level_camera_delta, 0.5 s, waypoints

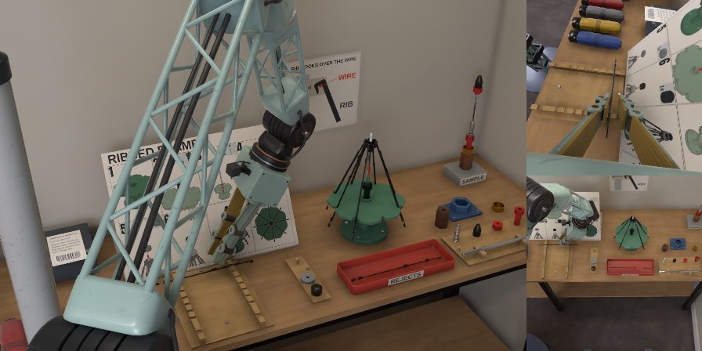R -114 970 1259, -47 87 -17, -35 0 94, 20. Camera 1036, -1 52 85, 100 1 0

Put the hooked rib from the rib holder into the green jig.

R501527493500499500500
